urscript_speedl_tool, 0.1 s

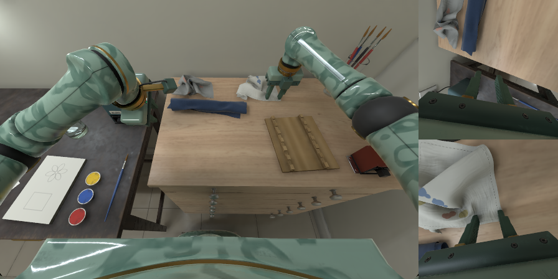R 263 444 487, -1 100 6, 100 1 0, 40. L -164 342 305, 1 90 43, -1 43 -90, 30. Base. Head 0 58. Camera 1278, 0 85 53, 100 0 0

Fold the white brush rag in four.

speedl(in_tool([-0.001, 0.000, 0.005, 0.00, 0.00, 0.00]), a=5) # right
rq_move(162) # right
speedl(in_tool([0.000, 0.000, 0.000, 0.00, 0.00, 0.00]), a=5) # left
rq_move(185) # left
set_base([0.000, 0.000, 0.00])
set_head([0.00, 0.00])
